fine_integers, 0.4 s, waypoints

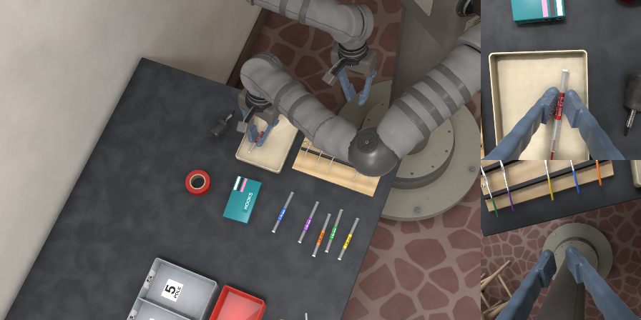R 268 59 860, 8 23 -97, 50 -85 -16, 14. L 525 -5 821, 24 10 -97, 39 -92 0, 6. Camera 746 683 2447, -9 -38 -92, -84 53 -13
26832,5939,86031,-28376,-7442,-1986,1400,52466,-472,82106,-30026,-6142,-3981,636

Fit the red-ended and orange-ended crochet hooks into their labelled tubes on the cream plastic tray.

26829,5948,86026,-28383,-7439,-1972,1400,52467,-474,82421,-30039,-6140,-3980,1449
